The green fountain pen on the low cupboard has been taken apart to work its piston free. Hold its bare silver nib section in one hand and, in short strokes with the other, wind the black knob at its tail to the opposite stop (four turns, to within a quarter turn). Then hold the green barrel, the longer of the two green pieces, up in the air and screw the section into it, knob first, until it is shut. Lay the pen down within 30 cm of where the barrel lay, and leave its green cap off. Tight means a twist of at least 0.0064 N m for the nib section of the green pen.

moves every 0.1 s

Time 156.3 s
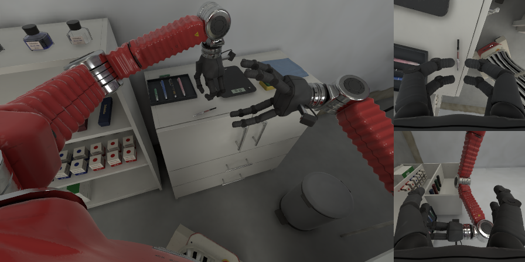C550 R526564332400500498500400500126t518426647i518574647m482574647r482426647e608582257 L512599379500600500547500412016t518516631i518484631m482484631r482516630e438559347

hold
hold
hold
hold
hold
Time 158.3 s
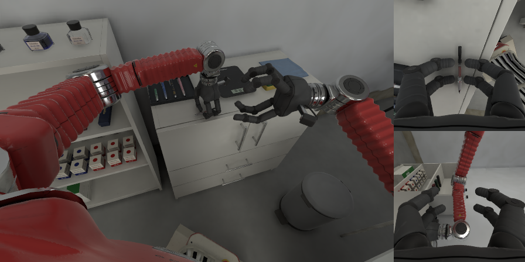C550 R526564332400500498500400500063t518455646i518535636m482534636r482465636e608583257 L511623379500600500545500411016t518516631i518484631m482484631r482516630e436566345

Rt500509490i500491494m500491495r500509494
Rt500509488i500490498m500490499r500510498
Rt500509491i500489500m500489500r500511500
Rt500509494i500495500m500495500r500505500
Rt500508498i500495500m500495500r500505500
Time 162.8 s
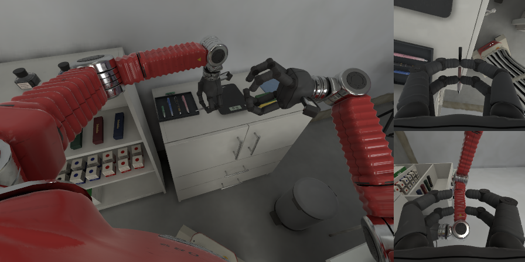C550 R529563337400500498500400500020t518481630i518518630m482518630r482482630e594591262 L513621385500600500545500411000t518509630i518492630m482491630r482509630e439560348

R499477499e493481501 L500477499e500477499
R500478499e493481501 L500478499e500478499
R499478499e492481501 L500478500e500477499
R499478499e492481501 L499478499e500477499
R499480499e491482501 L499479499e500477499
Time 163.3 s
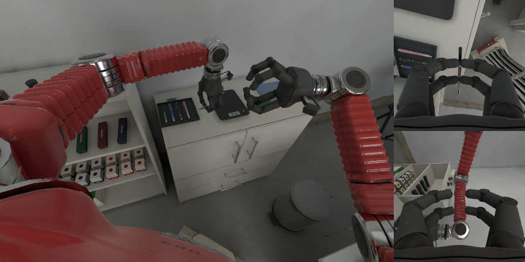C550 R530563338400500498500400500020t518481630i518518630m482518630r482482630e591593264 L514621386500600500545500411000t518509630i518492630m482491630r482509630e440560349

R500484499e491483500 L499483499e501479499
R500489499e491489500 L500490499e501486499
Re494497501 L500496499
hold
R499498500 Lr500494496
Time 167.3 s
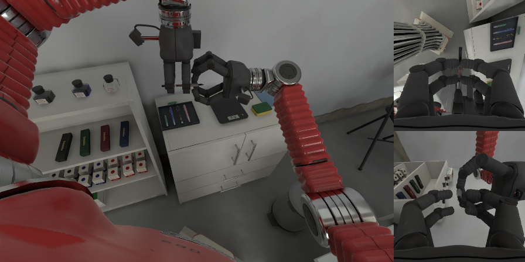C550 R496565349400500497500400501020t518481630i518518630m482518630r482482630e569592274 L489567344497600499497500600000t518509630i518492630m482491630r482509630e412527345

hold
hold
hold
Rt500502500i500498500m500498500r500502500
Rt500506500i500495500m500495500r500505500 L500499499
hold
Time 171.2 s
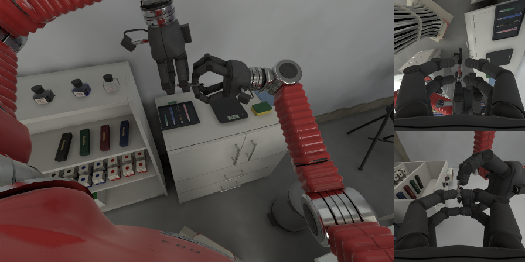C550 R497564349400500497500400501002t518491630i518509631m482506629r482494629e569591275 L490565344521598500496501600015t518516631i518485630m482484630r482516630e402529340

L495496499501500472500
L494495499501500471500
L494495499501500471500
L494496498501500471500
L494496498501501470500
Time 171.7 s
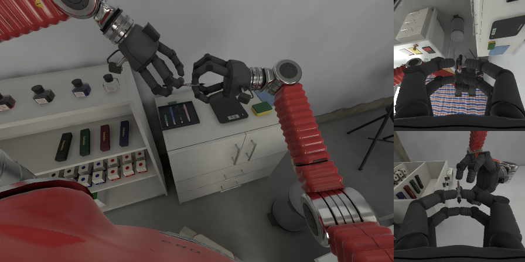C550 R497564349400500497500400501002t518491630i518509631m482506629r482494629e569591275 L489563344566575502496501600015t518516631i518485630m482484630r482516630e376534317

L494496498501501470500
L493497499501500469500
L493498500501499471500
Re500499500 L493498501501499473500e488508472
Re500498500 L494498501501500475500e492516480
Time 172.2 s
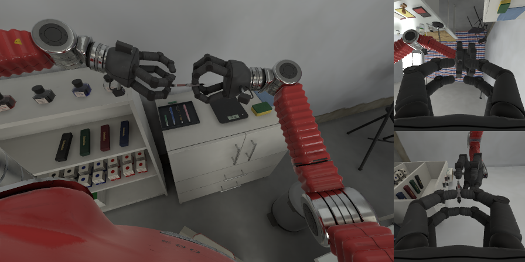C550 R497564349400500497500400500002t518491630i518509631m482506629r482494629e569592275 L486561344594533503497501600015t518516631i518485630m482484630r482516630e365535296

L494498500501500476500
L495499499501500478500
L495499499501500479500
L496499500501499485500
L497499500501499490500
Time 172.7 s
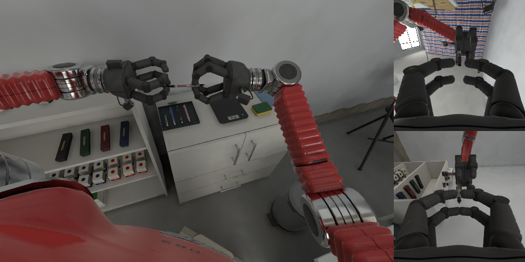C550 R497565349400500497500400501002t518491630i518509631m482506629r482494629e569592274 L484560344600500504496501600015t518516631i518485630m482484630r482516630e363544291

hold
hold
hold
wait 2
L501499498501501500500t500497500i500503500m500503500r500497500
Lt500495500i500504500m500505500r500496500
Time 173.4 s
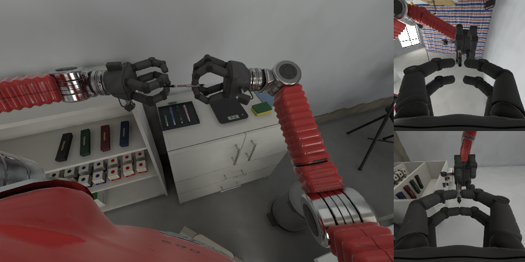C550 R497565349400500497500400501002t518491630i518509631m482506629r482494629e569592275 L484560344600497503497500600012t518514631i518486630m482485630r482514630e363545291

L500499499500501501500t500495500i500504500r500495500
Lt500496500i500505500m500505500r500495500
Lt500497500i500505500m500505500r500495500
L500499499t500497500i500505500m500505500r500495500
Lt500501500i500499500m500505500r500495500
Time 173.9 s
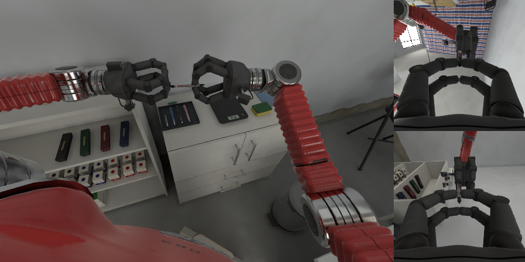C550 R497565349400500497500400501002t518491630i518509631m482506629r482494629e569592274 L484561344600498503497500600002t518509631i518491631m482492631r482507630e363545291

Lt500500499i500502499m500501499r500499499
Lt500497497i500505497m500503497r500497497
L500499499501500500500t500495496i500508495m500506495r500494495
L500499499507500500500t500495497i500508496m500507496
L500499497514500500500t500495498r500494497
L499500495526499501500
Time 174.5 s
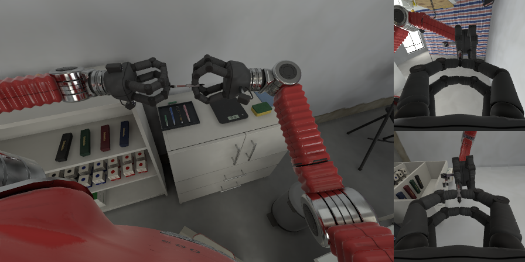C550 R497565349400500497500400501002t518491630i518509631m482506629r482494629e569592274 L484561343600498503497486599000t518509630i518492630m482494629r482506629e363545291

L500500494537499501500
L500501493546499502500
L500502493549499502500
L500504494550499502500
L500505495550499502500
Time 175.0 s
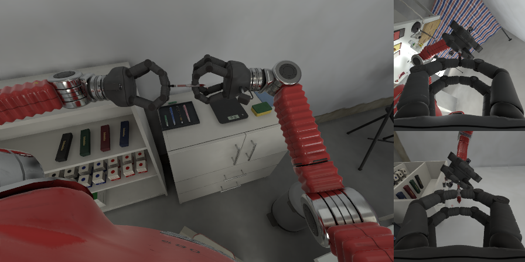C550 R497565349400500497500400501002t518491630i518509631m482506629r482494629e569592275 L484562341600498503497422562000t518509630i518492630m482494629r482506629e363552287

L500506496548499502500e501513494
L500505497544499501500e500503498
L500504498532500501500e500497502
L500502499521500501500e500495503
L500500499510500501500
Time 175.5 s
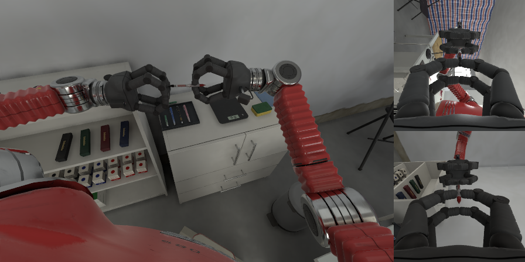C550 R497565349400500497500400501002t518491630i518509631m482506629r482494629e569592274 L485565340600498503498400499000t518509630i518492630m482494629r482506629e363554286

hold
L500499499501500500500
hold
hold
L499498501499499499500t500497498i500506497m500505498r500495498
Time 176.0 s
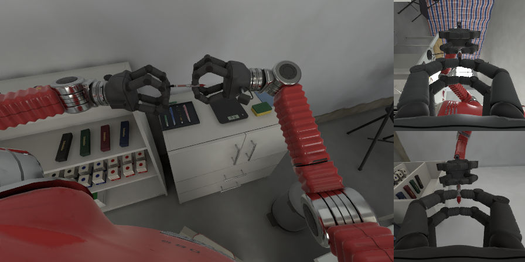C550 R497565349400500497500400501002t518491630i518509631m482506629r482494629e569592274 L485565339600498503498400497000t518509630i518492630m482494629r482506629e363554286

Lt500499499i500502499m500502499r500498499e500497501
Lt500501500i500499500m500499500r500501500
L500498500499500500500
L500497500493500500500t500501500i500499500r500501500
L499497500484501500500t500501500m500499500r500501500
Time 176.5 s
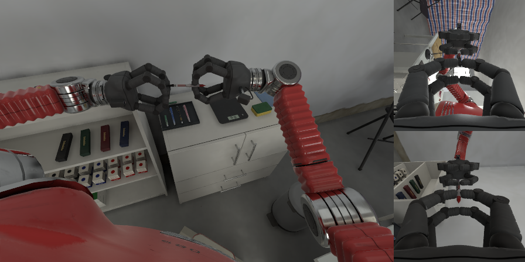C550 R497565349400500497500400501002t518491630i518509631m482506629r482494629e569592274 L484565340600498504498400505004t518510631i518490631m482493630r482508630e363552286

L499495500470501499500t500503500i500497500m500497500r500503500
L500492501458501498500t500504500i500496500m500496500r500504500
L500492502451501498500t500502500
L500492504447501498500t500501500m500497500r500503500
L499493506447501498500m500497501
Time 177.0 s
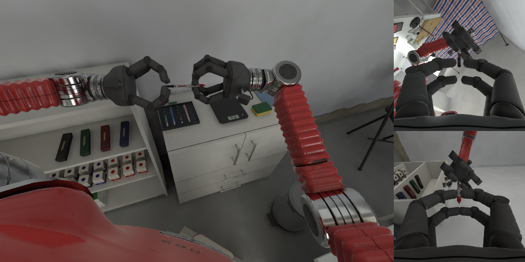C550 R497565349400500497500400501002t518491630i518509631m482506629r482494629e569592274 L484562342600498504496435576011t518514631i518487631m482488630r482512630e363544289

L499494507446501498500r500502501
L500496507445501498500
L500497507444501498500
L500499507446501497500
L499500507447501497500r500501500
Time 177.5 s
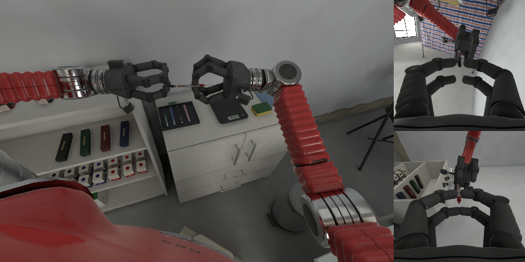C550 R497565349400500497500400501002t518491630i518509631m482506629r482494629e569592274 L484561346600498503497527596012t518514631i518486631m482487631r482513630e364538294

L499502507445501498500e503497508
L500503506445502498500e503499508
L500505505446501498500
L499506504445501498500
L499507503444501498500
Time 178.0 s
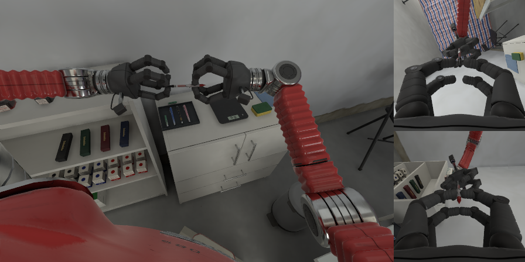C550 R497565349400500497500400501002t518491630i518509631m482506629r482494629e569592274 L484564349600498503501596529012t518514631i518486631m482487631r482514631e365536298

L500506501446501498500
L500506499449501498500
L500506498452501498500
L500505497463501498500
L500502498477501499500
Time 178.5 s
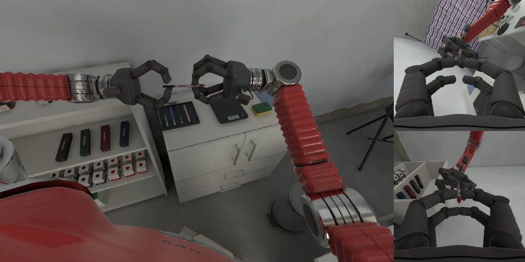C550 R497565349400500497500400501002t518491630i518509631m482506629r482494629e569592274 L484567348600498503503589455012t518514631i518486631m482487631r482514631e366534300

L500500499489500500500
L500499499496500500500
hold
hold
Lt500498500i500502500m500502500r500498500
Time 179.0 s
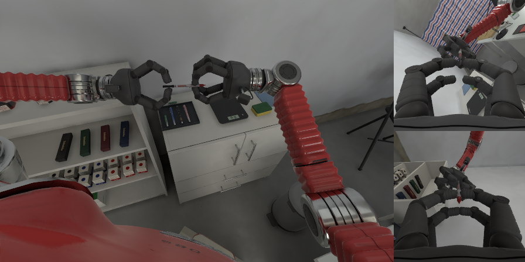C550 R497565349400500497500400501002t518491630i518509631m482506629r482494629e569592274 L484567348600498503503584446012t518514631i518486631m482487631r482514631e367534300

L500499499501499500500t500495500i500505500m500505500r500495500
Lt500495500i500505500m500505500
Lt500496500i500505500m500505500r500495500
Lt500499500i500505500m500505500r500495500
L500499499502500500500t500502500i500500499m500505500r500495500
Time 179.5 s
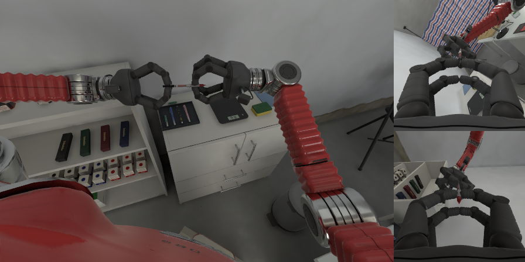C550 R497565349400500497500400501002t518491630i518509631m482506629r482494629e569592274 L484568348600498504504585447002t518510631i518492632m482493631r482507631e366534300

L500498500507500501500t500499499i500503498m500502499r500499499
L500497500516500501500t500496497i500505496m500504496r500496496
L499494501530500501500t500494496i500508495m500507494r500493494
L499492501542499501500e498504497
L499491500550499502500i500508496e497505495
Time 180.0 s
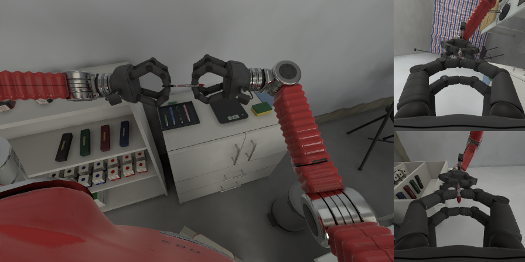C550 R496565349400500497500400501002t518491630i518509631m482506629r482494629e569592274 L484566349600498503503599484000t518509630i518492630m482495629r482506629e366535300

L499491498553499502500t500495498r500493497
L499491497555499502500
L500492496555499502500
L500492494555499502500
L500493493554498502500
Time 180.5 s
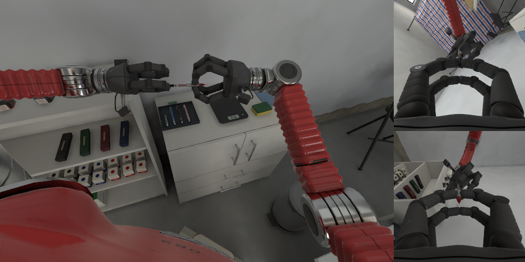C550 R497564349400500497500400501002t518491630i518509631m482506629r482494629e569591275 L484561347600498503499561579000t518509630i518492630m482494629r482506629e365536297

Re500499500 L499495492555498502500e497508490
L499496492554499502500e497509490
L500497491555499502500e498508492
L500500491556499502500e498508492
L500501492554499502500e499511493
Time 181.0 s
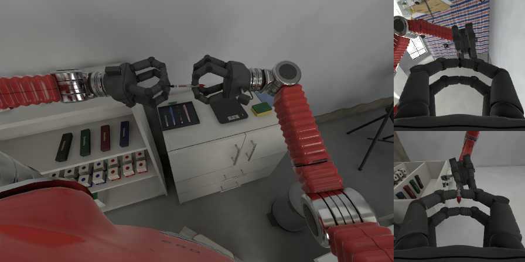C550 R497565349400500497500400501002t518491630i518509631m482506629r482494629e569592274 L484561343600498503496468595000t518509630i518492630m482494629r482506629e363540292

L500502492554499502500e498511492
L500504492555499502500e499512493
L500505493555499502500e499515492
L500506495553499502500
L500505497548499502500
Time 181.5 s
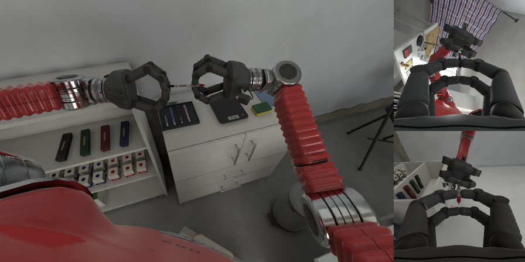C550 R497565349400500497500400501002t518491630i518509631m482506629r482494629e569592275 L484564340600498503497404528000t518509630i518492630m482494629r482506629e363547288

L500504499537499502500
L500502499524499501500e500502499
L500501499512499500500
L500500499504500500500
hold
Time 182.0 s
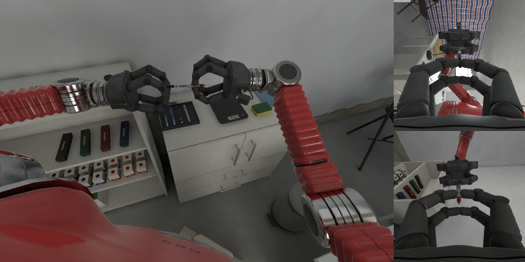C550 R497565349400500497500400501002t518491630i518509631m482506629r482494629e569592275 L485565340600498503498400497000t518509630i518492630m482494629r482506629e363549288

hold
hold
L499498500t500496497i500506497m500505497r500495497
Lt500498499i500503499m500502499r500498499
Lt500501500i500500499m500499500r500501500
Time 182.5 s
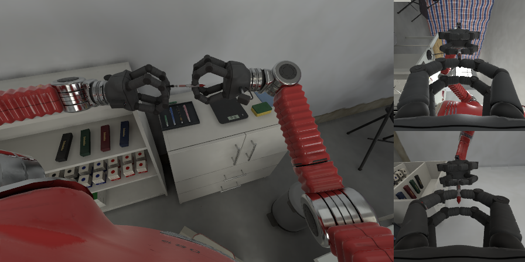C550 R497565349400500497500400501002t518491630i518509631m482506629r482494629e569592274 L484565340600498503498400498001t518509630i518492631m482494630r482507630e363549288

L499498499498500500500i500499500
L500497499492500499500t500501500m500499500r500501500
L500496499484500499500t500501500i500499500r500501500
L500494501471501499500t500503500i500498500m500498500r500503500
L499493502458501499500t500504500i500495500m500496500r500504500
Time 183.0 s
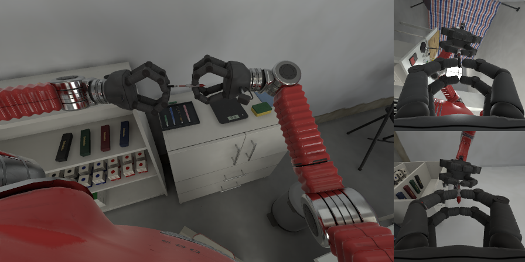C550 R497565349400500497500400501002t518491630i518509631m482506629r482494629e569592275 L484564340600498503497404529007t518512631i518489631m482492630r482509630e363547288

L499492503450501498500i500495499
L500492503448501498500i500497500m500497500r500503500
L500493505447501498500i500499500m500497500
L499494506446501498500r500502501
L499496507445501497500m500498501
